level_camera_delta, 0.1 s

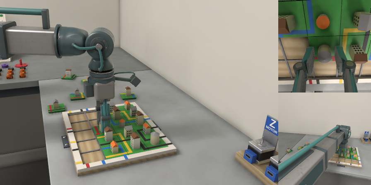R -93 364 657, 0 100 0, 37 0 -93, 36. Base. Camera 404, 1 38 93, 100 -2 0

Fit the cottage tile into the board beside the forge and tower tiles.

R499466504500500500500 B500500500
